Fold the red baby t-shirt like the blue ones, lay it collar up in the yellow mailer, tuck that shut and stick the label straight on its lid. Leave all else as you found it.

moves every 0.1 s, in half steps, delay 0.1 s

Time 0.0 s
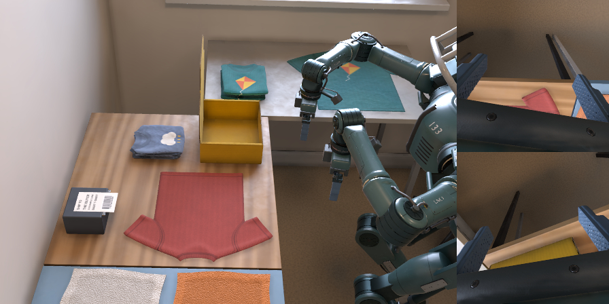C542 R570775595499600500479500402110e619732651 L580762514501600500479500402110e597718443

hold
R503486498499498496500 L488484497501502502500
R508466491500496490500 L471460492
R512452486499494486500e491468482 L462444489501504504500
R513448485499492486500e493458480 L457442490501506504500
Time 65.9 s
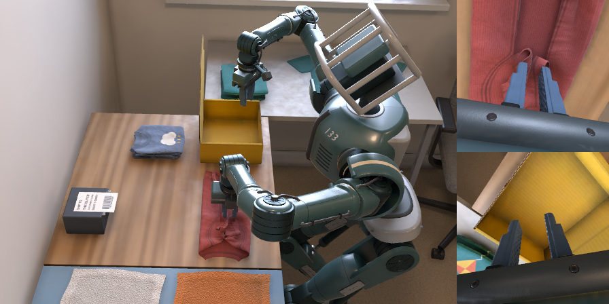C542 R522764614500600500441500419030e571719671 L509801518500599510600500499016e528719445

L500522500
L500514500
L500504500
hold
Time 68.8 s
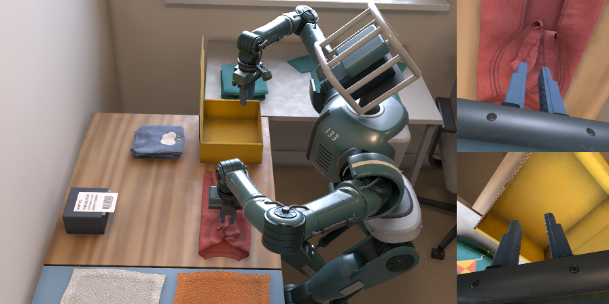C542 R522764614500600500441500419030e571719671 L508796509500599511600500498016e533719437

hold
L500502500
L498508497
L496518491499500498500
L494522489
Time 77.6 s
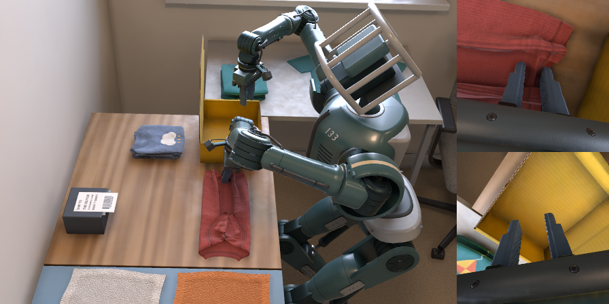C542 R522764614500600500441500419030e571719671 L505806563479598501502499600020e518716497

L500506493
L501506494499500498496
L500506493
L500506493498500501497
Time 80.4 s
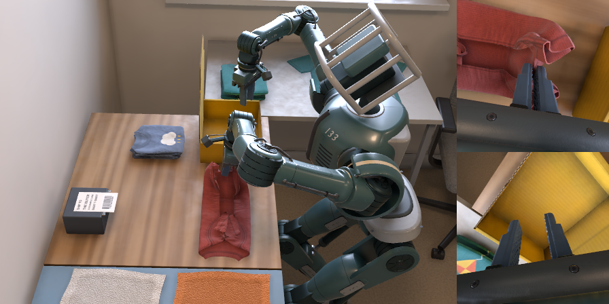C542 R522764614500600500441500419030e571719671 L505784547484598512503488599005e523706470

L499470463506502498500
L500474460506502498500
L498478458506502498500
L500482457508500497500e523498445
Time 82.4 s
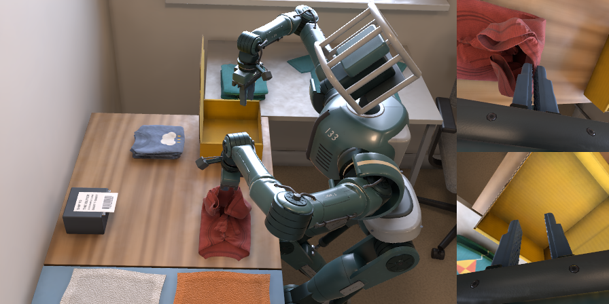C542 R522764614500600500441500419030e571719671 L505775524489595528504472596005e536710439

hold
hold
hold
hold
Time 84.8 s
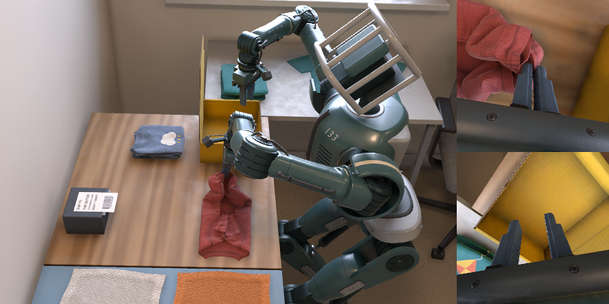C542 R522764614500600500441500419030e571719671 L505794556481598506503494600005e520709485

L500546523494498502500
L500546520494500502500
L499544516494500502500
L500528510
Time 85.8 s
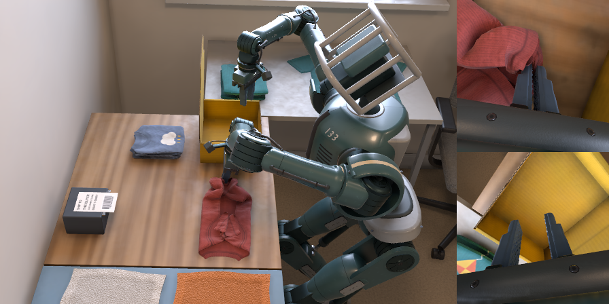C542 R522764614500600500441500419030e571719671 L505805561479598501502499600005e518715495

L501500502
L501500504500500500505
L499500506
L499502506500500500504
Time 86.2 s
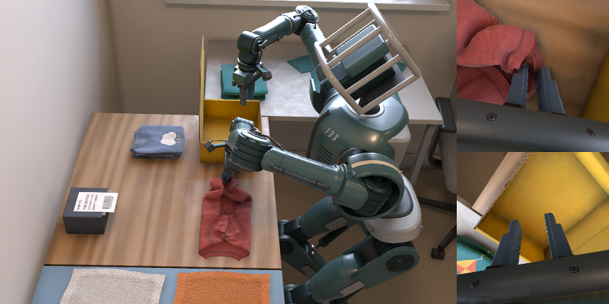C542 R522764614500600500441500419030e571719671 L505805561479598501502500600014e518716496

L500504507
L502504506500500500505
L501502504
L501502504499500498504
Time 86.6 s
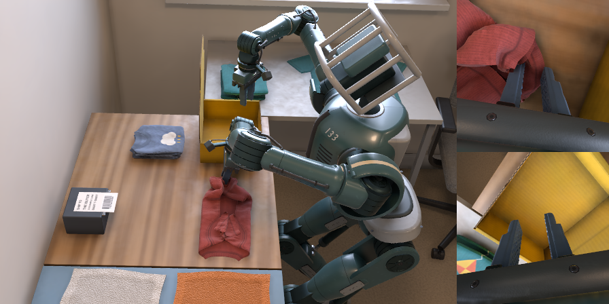C542 R522764614500600500441500419030e571719671 L505806562479598501502500600023e518716497

L500504507
L500502507500500500505
hold
L501502504
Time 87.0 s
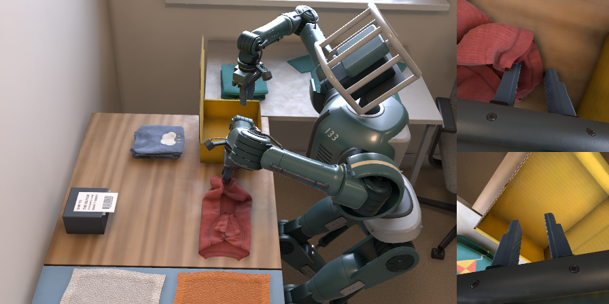C542 R522764614500600500441500419030e571719671 L505806564479598500502501600032e519716498

hold
hold
hold
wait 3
L497484500
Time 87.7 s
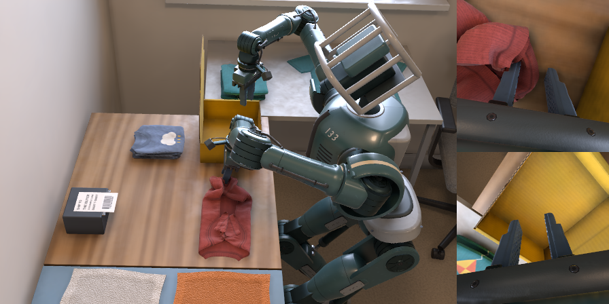C542 R522764614500600500441500419030e571719671 L505806564479598500502501600032e519717498

L496470498502498499500
L493462498
L494460495
L492460496
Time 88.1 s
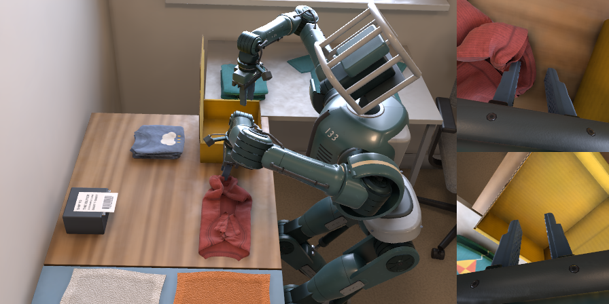C542 R522764614500600500441500419030e571719671 L504800564480598500501500600032e519713496

L495464496
L496476498
hold
hold
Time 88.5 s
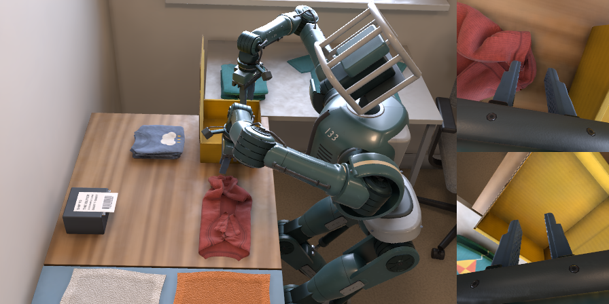C542 R522764614500600500441500419030e571719671 L503793563480598500501500600032e520711494

hold
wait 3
L493504490500500497500
L483508481502500493500
L478510474501500492500
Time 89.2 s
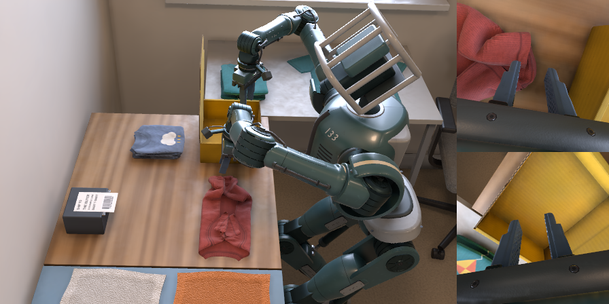C542 R522764614500600500441500419030e571719671 L502794562481598501501500600032e519712492

L479510476500500490500
L480508477498500491500
L480508477498500491500
L486506485
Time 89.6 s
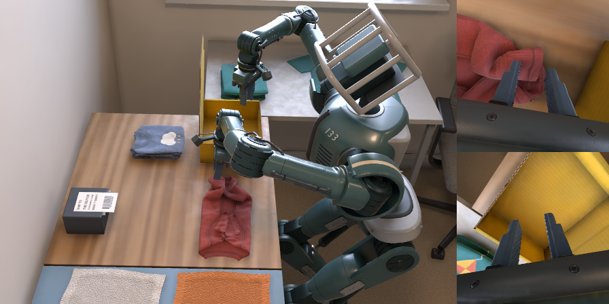C542 R522764614500600500441500419030e571719671 L498796557488599500501500600032e518715488

hold
hold
hold
L499508506500500500496
L497516510
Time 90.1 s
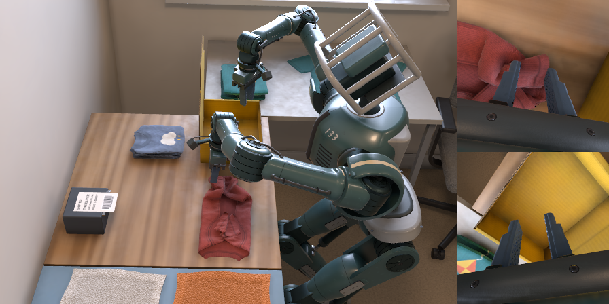C542 R522764614500600500441500419030e571719671 L496797555489599500501500600032e517716487

L498522507
L497522502
L500524500500502500500
L500522500
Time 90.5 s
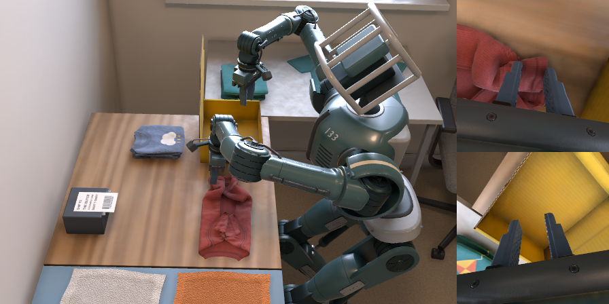C542 R522764614500600500441500419030e571719671 L496801557489599500501500600028e517719489

L500514500
hold
hold
hold
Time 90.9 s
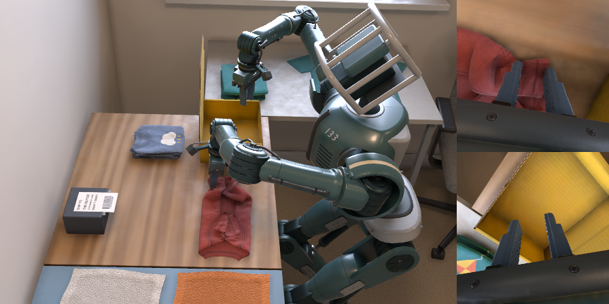C542 R522764614500600500441500419030e571719671 L496804557489599500502500600028e517720489

hold
L500502500
L500504500
hold
L500504500
L500504500
L500504500
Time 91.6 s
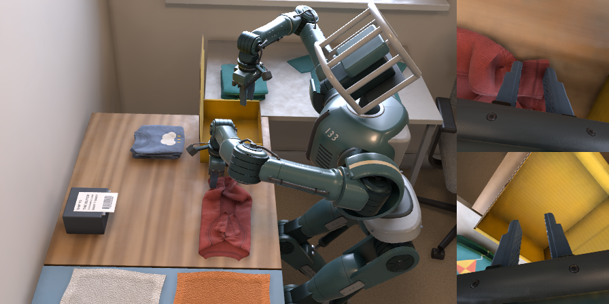C542 R522764614500600500441500419030e571719671 L496804557489599500502500600028e516720489

L500504500
L500504500
L500504500
L500504500
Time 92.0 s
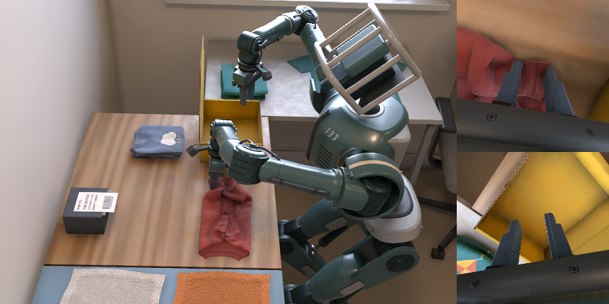C542 R522764614500600500441500419030e571719671 L496805557489599500502500600028e516721490

hold
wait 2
L497504502
L496504505498498501500
L496502508497498502500
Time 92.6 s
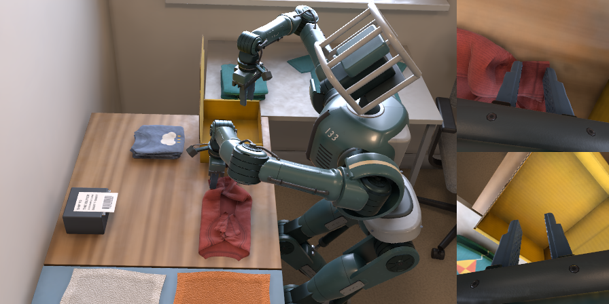C542 R522764614500600500441500419030e571719671 L496805557489599500502500600028e516721490

L496502508
L496504508496500501500
L495504506
L493502508497500502500
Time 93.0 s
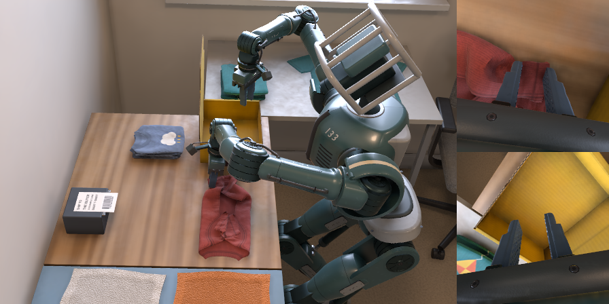C542 R522764614500600500441500419030e571719671 L495806558488599497501503600028e517721494

L496502508
L496504508497498502500
L493504508
L493502508497500502500
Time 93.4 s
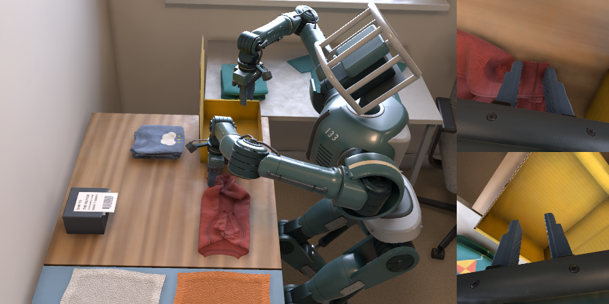C542 R522764614500600500441500419030e571719671 L494806560487599495500505600028e517721496

L496504508497500502500
hold
L498502501
hold
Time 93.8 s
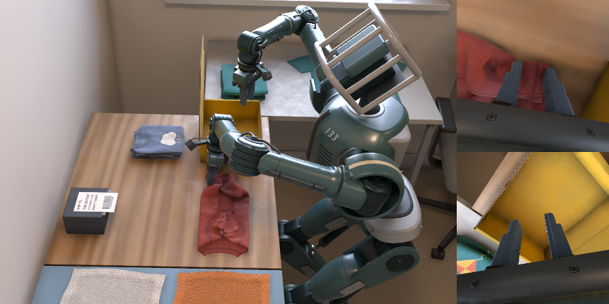C542 R522764614500600500441500419030e571719671 L493805561486599493500507600028e517722498

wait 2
L498504501
hold
L500506500
hold
L500504500500500500496
L499504498
L499506498500500500492
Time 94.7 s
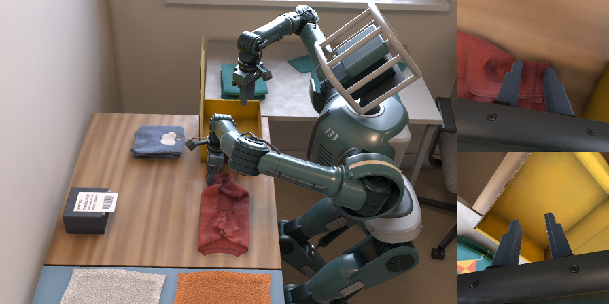C542 R522764614500600500441500419030e571719671 L493806561486599494500506600025e517722498

L499506496
L499504496500500500496
L499506496
L499506496500500500495
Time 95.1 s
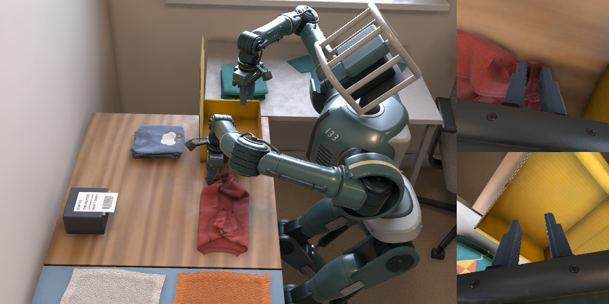C542 R522764614500600500441500419030e571719671 L493806561486599494500506600017e517722497

hold
L499504496499500498497
L501506494
L501506494498500501497
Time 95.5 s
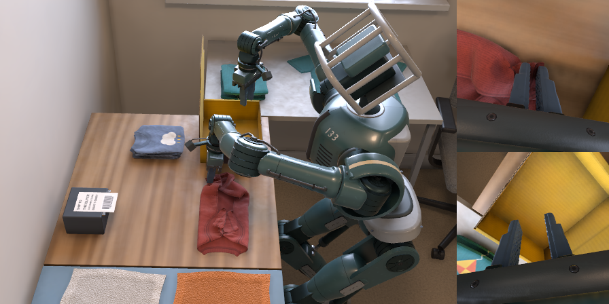C542 R522764614500600500441500419030e571719671 L493806560487599494500506600010e517722497

hold
L499506496
hold
L499506496
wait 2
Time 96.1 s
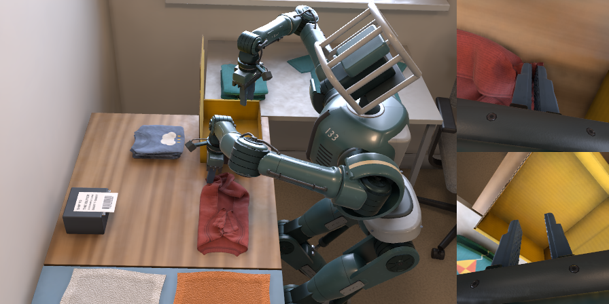C542 R522764614500600500441500419030e571719671 L493806560486599494500506600005e517721497

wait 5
R503508480502492506500 L499500496502500499500
R505512461503484510500 L498496497
R506514452503480513500 L497494500503500500500
R505514454503480513500 L498492501504500502500
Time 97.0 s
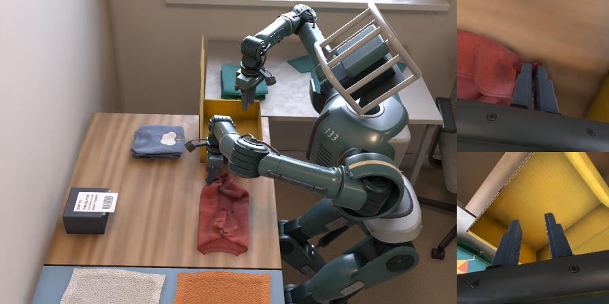C542 R523766608494600501449498414030e568717670 L493805559486599495500505600005e517721495

R506514452501480514500 L498490501
R506514452501482514500 L497490500503502500500
R508514454501482512500e475476481 L497490502503502500500
R506514452501482512500 L497490502504500502500
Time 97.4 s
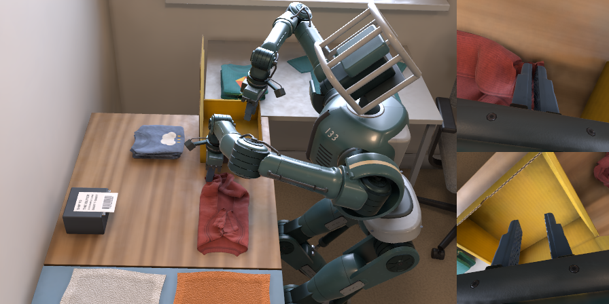C542 R525769598484599501462495408030e563713666 L493803560485599497501503600005e517720494

R505514454503480513500 L498488501504500502500
R505514454503480513500 L498490501504500499500
R500518454503482510500 L497494502
R497522457503486508500 L497496502503500500500
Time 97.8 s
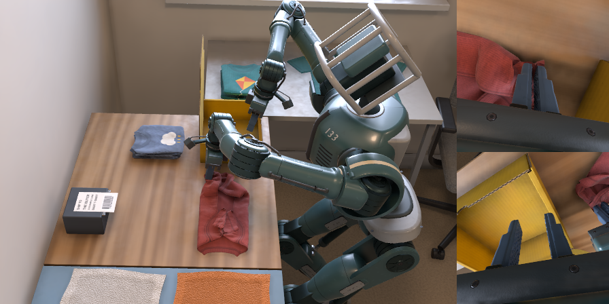C542 R525772588475597501476494403030e555708660 L492801560485599500501500600005e517719492

R493524458503486508500 L498498504
R491526459504484509500e454480452 L498498504501502502500
R492526460506484508500 L496498505503502500500
R494526459505486506500
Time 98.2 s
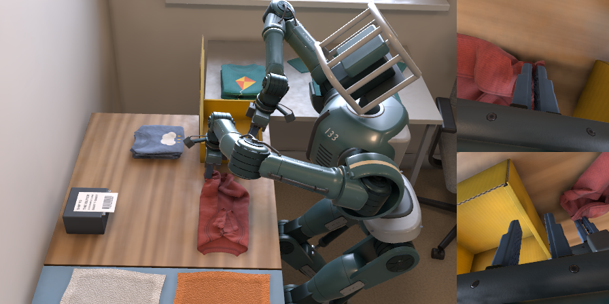C542 R524778579469595501487497401030e544704650 L492800561484599502502498600005e517719492

R494524459503486508500 L498500504503500500500
R494524459504486509500 L496498505
R493524458504486509500 L496498505504500502500
R493526458505484506500 L498498504
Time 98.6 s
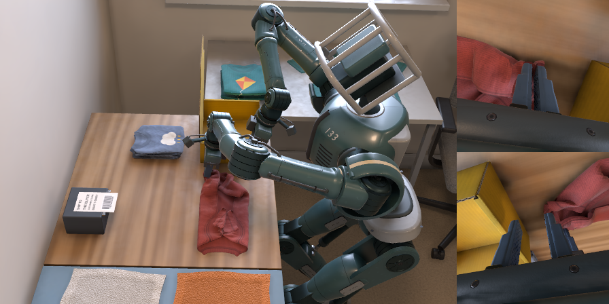C542 R522783570463593501497500400030e535704638 L491800562484599504502496600005e517719492

R494526459505484506500e467498440 L498498504
R495524461505486506500 L496498505501500502500
R496514475502492506500
hold
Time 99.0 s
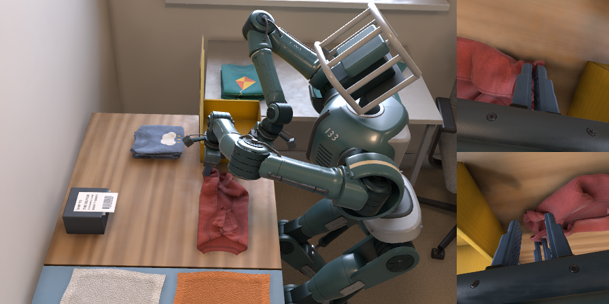C542 R521788562459591501506504400030e528704627 L490800563483598505502495600005e517719492

hold
hold
hold
R486512501499502506500
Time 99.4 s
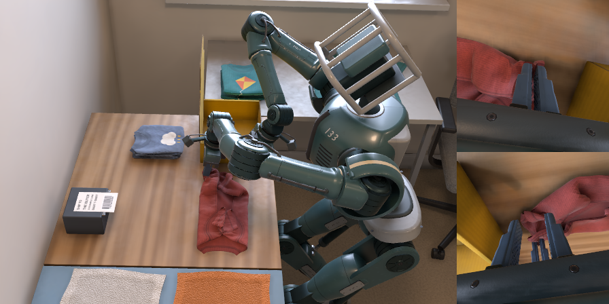C542 R521788562459591500507503400030e528704627 L490800563483598505502495600005e517719492

R471524502499506511500
R464530502497508515500 L500500500
R463530501497506515500
R466528501497506515500
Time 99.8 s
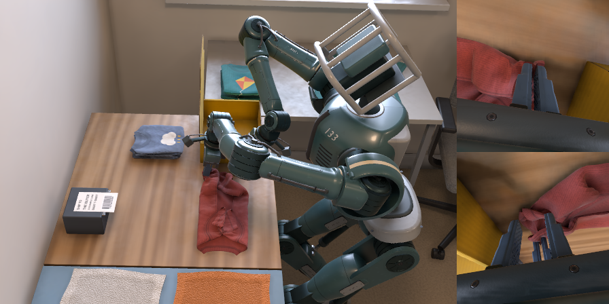C542 R514793562450587501502502400030e525708625 L490800563483598505502495600005e517719492

R468526501497506515500
R478516501
R493506500500502503500
R500500500
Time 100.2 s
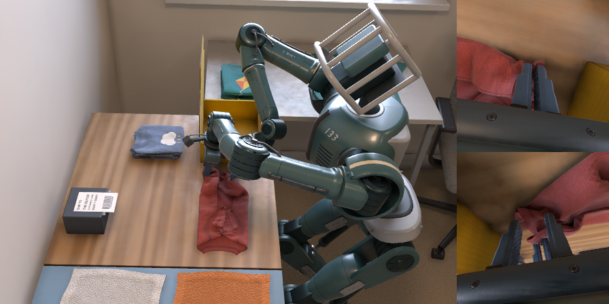C542 R510797563445583501498500400030e523712624 L490800563483598505502495600005e517719492

hold
R500500500
R494504499500500503500
R489508499499500506500
R486508498499500506500
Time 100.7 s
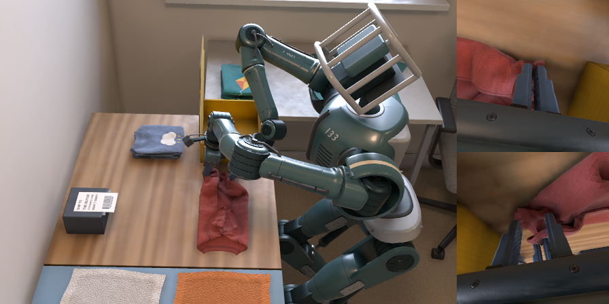C542 R509798562443582501498500400030e523713623 L490800563483598505502495600005e517719492

R488508497499500506500
R493512498
R497516500501500502500
R498518501
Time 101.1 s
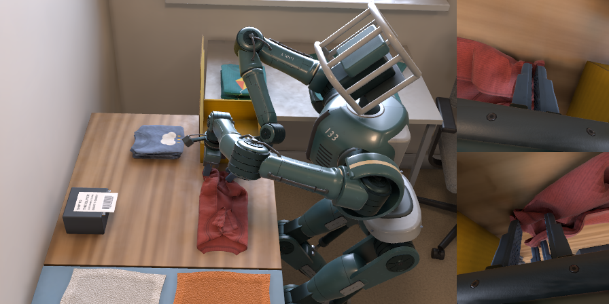C542 R507800562441581501498500400030e522715622 L490800563483598505502495600005e517719492

R500516500
R502510499
hold
hold
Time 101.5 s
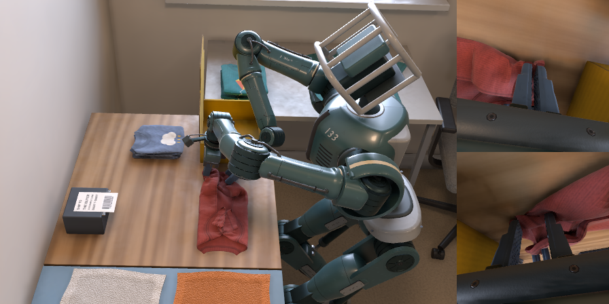C542 R507803562441581501498500400030e521717621 L490800563483598505502495600005e517719492

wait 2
R500502500
R500504500
R500506500
R500506500
hold
